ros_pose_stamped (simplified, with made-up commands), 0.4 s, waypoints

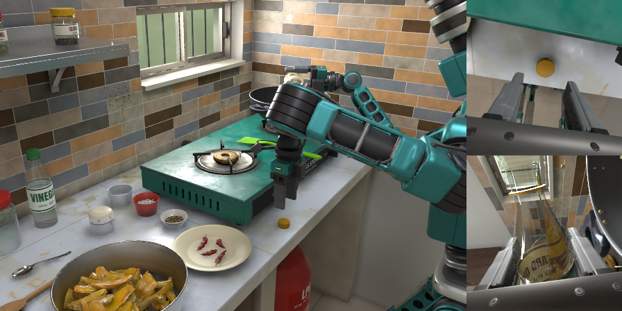R 645 -274 1112, 87 50 0, 5 -8 -100, 63. L 443 90 884, 0 0 -100, 0 -100 0, 54. Camera -8 992 1428, 52 -76 -39, -82 -57 1
right_pose: {position: {x: 0.6445, y: -0.2738, z: 1.1118}, orientation: {x: -0.627, y: 0.326, z: -0.383, w: 0.595}}
right_gripper: {position: 0.0632}
left_pose: {position: {x: 0.4428, y: 0.0900, z: 0.8845}, orientation: {x: 1.000, y: -0.001, z: 0.000, w: 0.001}}
left_gripper: {position: 0.0543}

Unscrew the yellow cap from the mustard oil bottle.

right_pose: {position: {x: 0.6441, y: -0.2743, z: 1.1119}, orientation: {x: -0.626, y: 0.328, z: -0.382, w: 0.596}}
right_gripper: {position: 0.0607}
left_pose: {position: {x: 0.4427, y: 0.0899, z: 0.8847}, orientation: {x: 1.000, y: -0.001, z: 0.001, w: 0.002}}
